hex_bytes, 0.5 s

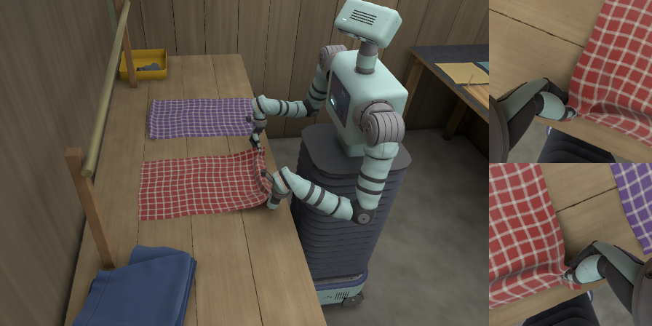R 99 1058 1297, 28 62 -74, -41 77 49, 0, tips 10 36 104, 18 38 104, 3 40 106. L 143 1060 1016, 7 61 79, 25 -78 58, 0, tips 8 -37 104, 18 -36 103, 2 -42 106. Base. Camera 1893, 2 66 75, 100 -4 0

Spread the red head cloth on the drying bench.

800800800800800800FF18008008008008008008008008008067EB7FD800800800FE9800800800800800800800800800800800800
